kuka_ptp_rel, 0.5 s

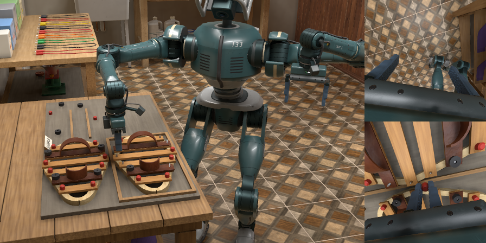R joints 92 39 -97 71 -86 85 -88, 567 -264 104, -1 1 -100, 87 50 0, 15. L joints 117 71 -93 111 107 -108 42, 380 343 274, 0 0 -100, 0 -100 0, 110. Torso joints 256. Base. Camera 1920 356 855, -88 -25 -41, -28 96 0

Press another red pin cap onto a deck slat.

R: PTP_REL {A1 -2.25, A2 -3.17, A3 -1.67, A4 -2.84, A5 -0.22, A6 -3.31, A7 0.32}
R: GRIP(0.0)
L: PTP_REL {A1 0.17, A2 -0.09, A3 0.10, A4 -0.21, A5 0.15, A6 -0.24, A7 -0.04}
SET_torso({t1 -1.9})
